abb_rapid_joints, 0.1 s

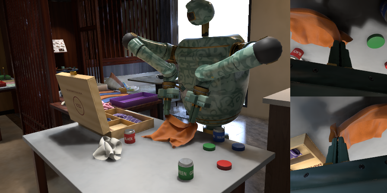R joints 119 12 -123 132 -133 67 110, 358 -27 99, 28 13 -95, 1 99 14, 2. L joints 110 44 -120 143 -145 78 85, 362 142 98, 28 -13 -95, 1 99 -13, 2. Torso joints 292. Base. Camera 1170 835 437, -61 -77 -21, -78 63 -5
T_ROB_R: MoveAbsJ [119.2,11.6,-123.4,131.6,-133.5,67.4,110.3], vmax, fine, tool0;
T_ROB_R: g_MoveTo 1.6;
T_ROB_L: MoveAbsJ [109.8,43.6,-120.3,142.7,-145.2,78.5,85.1], vmax, fine, tool0;
T_ROB_L: g_MoveTo 2.0;
Set_torso [291.9];
Set_base [0.0,0.0,0.0];

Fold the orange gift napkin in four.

T_ROB_R: MoveAbsJ [117.5,13.0,-122.1,131.3,-127.6,65.4,106.5], vmax, fine, tool0;
T_ROB_R: g_MoveTo 3.5;
T_ROB_L: MoveAbsJ [109.0,44.3,-119.1,142.2,-138.0,77.0,81.8], vmax, fine, tool0;
T_ROB_L: g_MoveTo 4.2;
Set_base [-0.1,0.0,0.0];
